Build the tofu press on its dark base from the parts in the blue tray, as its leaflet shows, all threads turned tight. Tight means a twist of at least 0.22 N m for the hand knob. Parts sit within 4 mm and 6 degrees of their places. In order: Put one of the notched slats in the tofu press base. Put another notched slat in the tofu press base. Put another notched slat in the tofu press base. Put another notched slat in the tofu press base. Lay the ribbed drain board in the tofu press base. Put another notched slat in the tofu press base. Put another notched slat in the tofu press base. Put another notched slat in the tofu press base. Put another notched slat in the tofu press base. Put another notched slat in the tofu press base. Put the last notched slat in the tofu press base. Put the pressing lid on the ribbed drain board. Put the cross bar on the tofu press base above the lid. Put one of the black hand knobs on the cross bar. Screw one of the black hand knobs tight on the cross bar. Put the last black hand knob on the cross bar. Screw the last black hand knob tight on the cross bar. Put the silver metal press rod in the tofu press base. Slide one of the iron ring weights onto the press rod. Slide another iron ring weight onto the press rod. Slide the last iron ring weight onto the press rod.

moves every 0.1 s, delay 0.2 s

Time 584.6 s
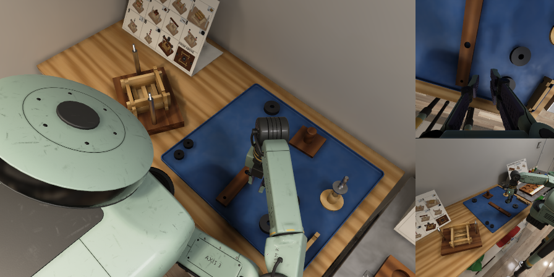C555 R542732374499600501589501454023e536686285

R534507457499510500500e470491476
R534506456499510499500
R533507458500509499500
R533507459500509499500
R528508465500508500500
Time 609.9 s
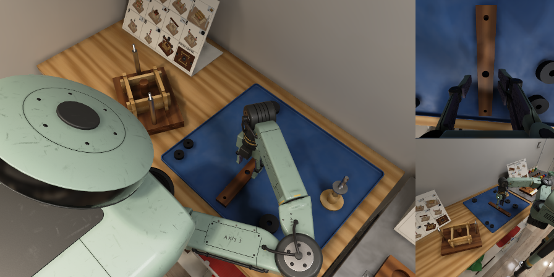C555 R537745397499600500577501436054e552693309

hold
R500502500
R500508500500500499500
R499514500
R499517500
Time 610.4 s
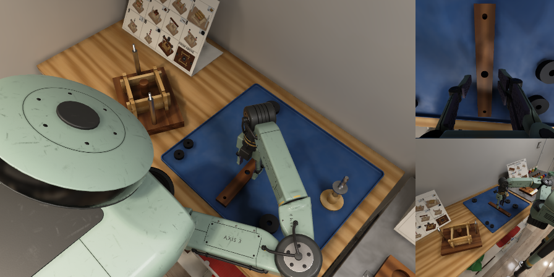C555 R537746397499600500577500436054e552693308

R500516500
R500513500
R500507500
R500504500
hold
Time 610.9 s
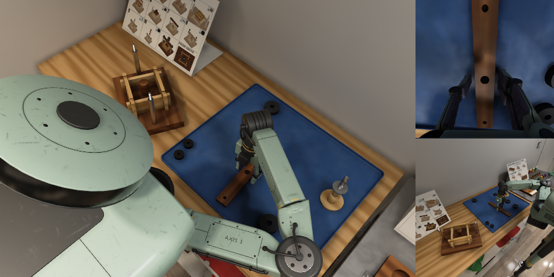C555 R537753397500600500577500436054e552696308

hold
hold
R500499500500500500471
hold
hold
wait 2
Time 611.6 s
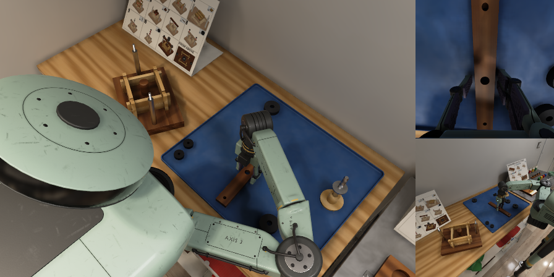C555 R537754397500600500577500436049e552696308

hold
hold
hold
R499492500
R499478501500499500500
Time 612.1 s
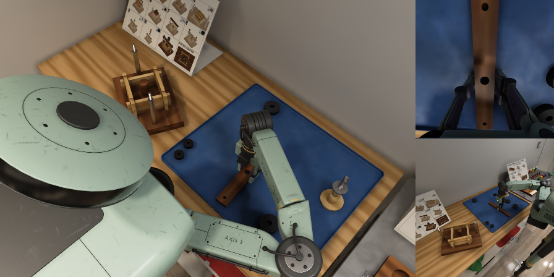C555 R537754397500600500577500436040e552696308

R493466506500497500500
R482463515500494500500
R473467523499491500500
R467472529499489500500
R464475530500488500500
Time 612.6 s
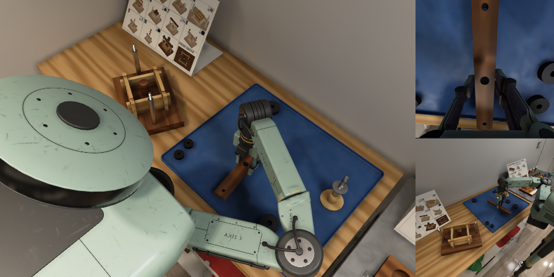C555 R533742400500600500580500440039e553690312

R462475531501487500500
R462475531501487501500e501487548
R462475532500487501500
R463476532500488501500
R463476530500488500500
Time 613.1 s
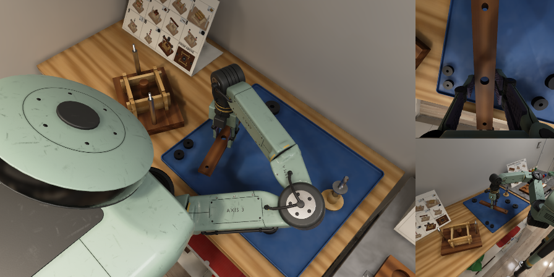C555 R515728415501600500591499458039e555680336

R462475531501487500500
R462475531501487500500
R463476531501488500500
R463475532501488500500
R463476531500488501500
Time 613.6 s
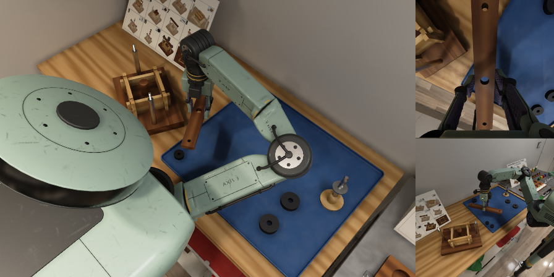C555 R495715432501600499598499480039e549671361

R462475531500487501500
R463478531501487500500
R461481533501487500500
R459488534501487500500e466498542
R458494535501486500500
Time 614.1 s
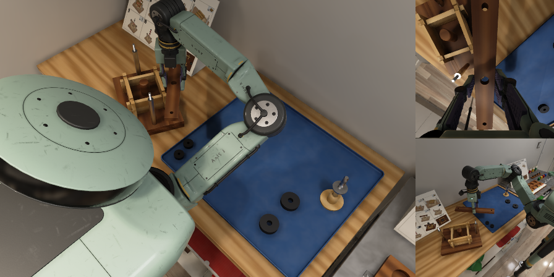C555 R476703448500600499600500503039e535663384

R460500534501486500500
R463503531501487500500
R471509525501490500500
R480516517501494500500
R491517508501497500500
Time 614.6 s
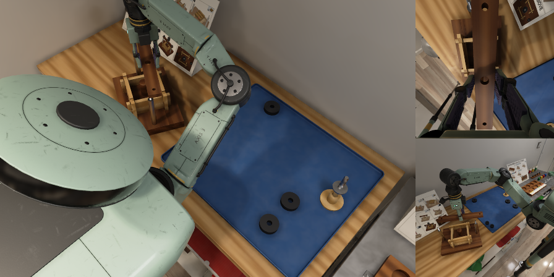C555 R455700465500600499596500527039e516664404

R497510503
hold
hold
R501502499
R501504499500500501500
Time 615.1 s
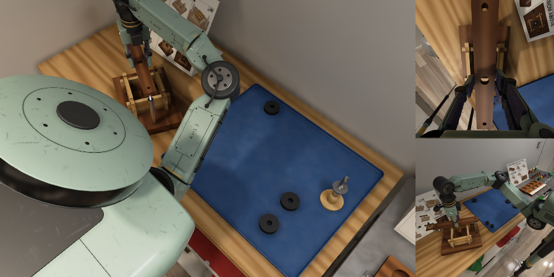C555 R449705470501600500594499533039e512666409

R501505499
R500505500
R499505500
R499505500
R500506499
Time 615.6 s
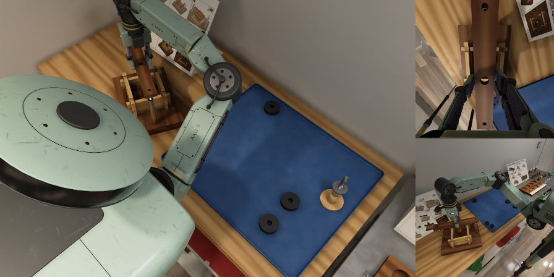C555 R449708470500600500594500533039e513667409

R501507499
R501504499499500500500
hold
R500500499
hold
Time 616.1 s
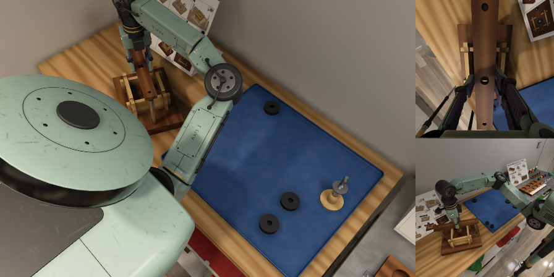C555 R449710470500600500594500533039e514669409

hold
R500502499
R500505499
R500509499
R501512499
R501511499
R501508499
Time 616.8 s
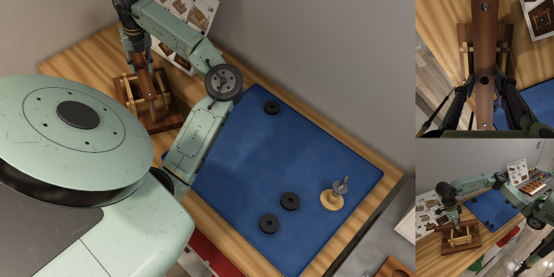C555 R449712470500600500595500533039e514669409

R500504499
hold
hold
R500501499500500500510
R500501499500500500506
hold
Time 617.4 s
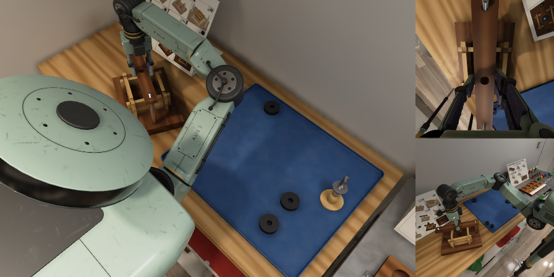C555 R449715470500600500595500533039e515671409

hold
R501491500
R501476498
R505466490500497500500
R513469477500492500500
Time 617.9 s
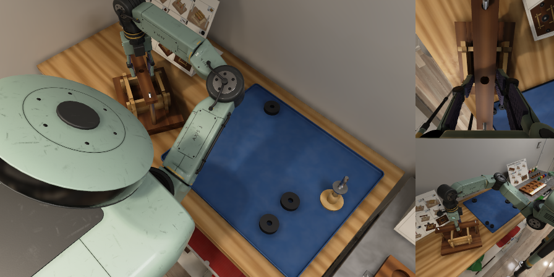C555 R449714470500600500595500533046e515670409

R521478464499488500500
R526487455499486499500
R528494450499484499500e537506469
R529498448499483500500
R528508450499484500500
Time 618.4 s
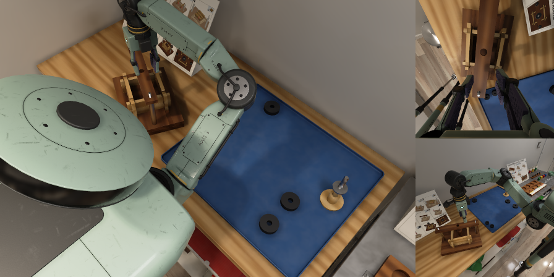C555 R457701456500600500589500546046e523665399

R526520454499485500500
R523533459499486500500
R519543466499489500500e527524471
R517548469498490500500e523518468
R517549470498490499500e521521470
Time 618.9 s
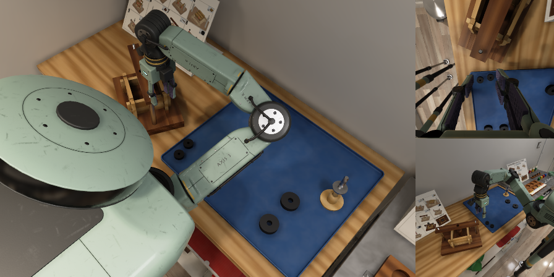C555 R469705434500600501574499567046e542674383

R515548473499491500500
R514550474500492500500
R512545479500494500500
R508536486500495500500
R504524492
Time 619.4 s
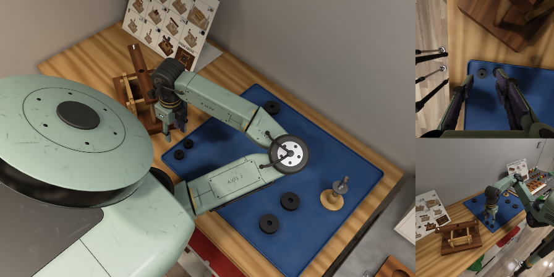C555 R479733417500600500560500580046e553688368

R501511497
hold
hold
hold
R500506499
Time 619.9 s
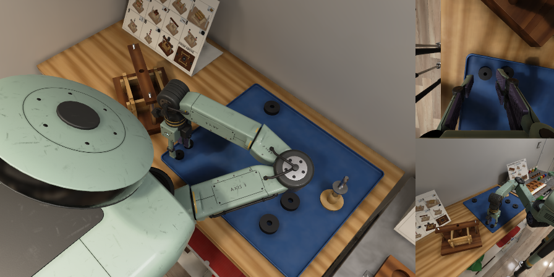C555 R481744413500600500557500582046e556695363

R500512499
R500518499
R500519500
R500517500
R500512500
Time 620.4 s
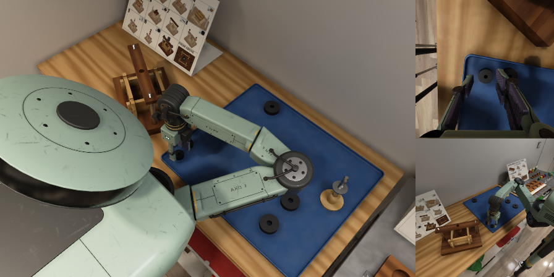C555 R481749413500600500557500582046e556697363

R500506500
hold
hold
R500500500500500500473
hold
hold
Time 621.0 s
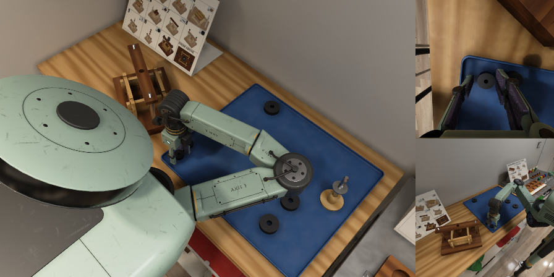C555 R481754413500600500557500582046e556699363

hold
hold
hold
hold
hold
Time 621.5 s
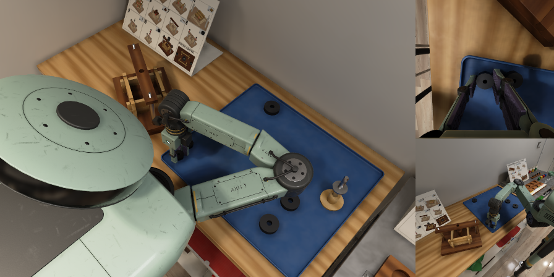C555 R481754413500600500557500582032e556699363

R500497500
R500485500
R500471501
R497460504499498500500
R494454508499497500500
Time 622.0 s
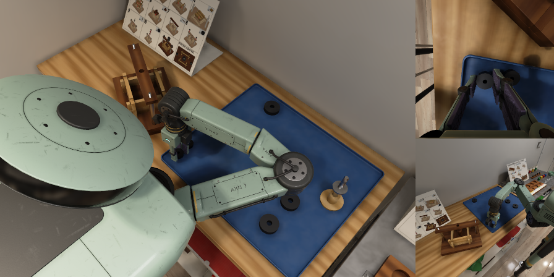C555 R481749413500600500557500582031e556698363

R490452512499496500500e489466514
R488451515500495500500e485458513
R486453517500495500500e483463516
R486454519500495500500
R486455520500494500500
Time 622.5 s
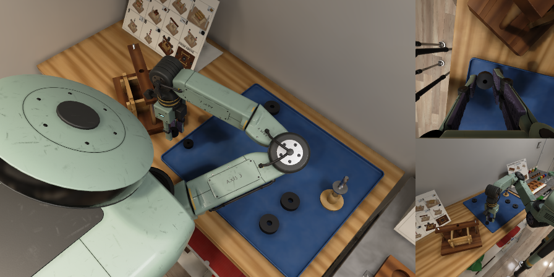C555 R477725418500600500551500586031e551682368

R485456521500493500500
R480461525500492500500
R477470530500491500500
R475484534500490500500
R476497532501490500500
